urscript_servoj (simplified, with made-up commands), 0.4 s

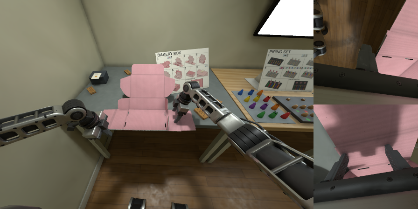R joints 52 8 -45 56 51 -88 -64, 541 -67 807, -2 24 -97, -100 -8 0, 80. L joints 35 70 -57 119 68 -67 -42, 367 268 833, 15 -20 -97, 99 8 13, 0. Torso joints 423. Base. Camera 119 8 1300, 71 7 -70, 9 -100 0
right: servoj([0.9036, 0.1466, -0.7873, 0.9796, 0.8953, -1.5318, -1.1253])
right: rq_move(69)
left: servoj([0.6058, 1.2277, -0.9867, 2.0726, 1.1920, -1.1671, -0.7317])
left: rq_move(255)
set_torso([0.423])
set_base([0.000, 0.000, 0.0000])

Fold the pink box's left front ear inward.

right: servoj([0.8952, 0.1377, -0.7918, 0.9456, 0.8903, -1.5019, -1.1422])
left: servoj([0.7524, 1.0174, -0.9728, 1.7956, 1.2608, -1.3272, -0.8573])
left: rq_move(254)
set_torso([0.422])
set_base([0.000, 0.000, 0.0002])
